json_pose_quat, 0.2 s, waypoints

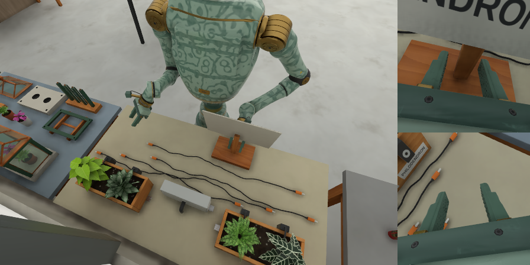R 378 -301 147, 51 -49 -71, -70 -72 -1, 49. L 304 224 63, 91 -1 -41, 0 -100 2, 46. Base. Camera 766 260 902, -49 -24 -84, -38 92 -4
{"right": {"position": [0.378, -0.301, 0.147], "rotation": [0.142, 0.856, -0.349, 0.355], "gripper": 0.049}, "left": {"position": [0.304, 0.224, 0.063], "rotation": [0.010, 0.841, 0.005, 0.541], "gripper": 0.046}, "base": [0.000, 0.000, 0.000]}

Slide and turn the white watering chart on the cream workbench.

{"left": {"position": [0.320, 0.223, 0.056], "rotation": [0.010, 0.842, 0.004, 0.540]}}
